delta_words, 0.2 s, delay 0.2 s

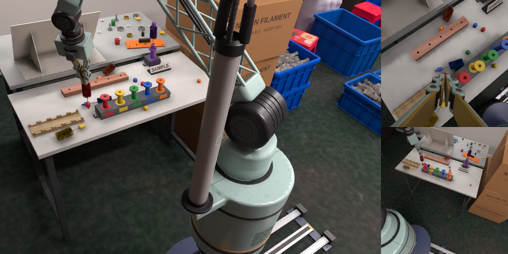R -359 905 1267, 4 96 26, 99 0 -17, 1. Base. Camera 1858, 8 67 74, 99 -11 0

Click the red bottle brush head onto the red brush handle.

R right 20 up 77 tipaway 0 close 1 B500500500
